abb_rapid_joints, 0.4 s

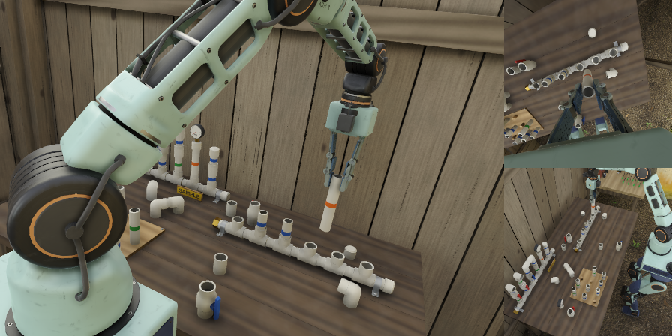R joints 32 38 18 72 -13 72 -7, 572 -210 270, -2 -1 -100, -11 -99 1, 26. Torso joints 394. Base. Camera -177 -302 564, 85 36 -37, 43 -89 12
MoveAbsJ [31.6,38.2,18.0,72.5,-12.6,72.2,-6.8], vmax, fine, tool0;
g_MoveTo 25.5;
Set_torso [394.5];
Set_base [0.0,0.0,0.0];

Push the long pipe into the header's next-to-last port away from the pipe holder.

MoveAbsJ [33.5,44.5,16.2,67.8,-13.4,69.8,-10.0], vmax, fine, tool0;
g_MoveTo 13.9;
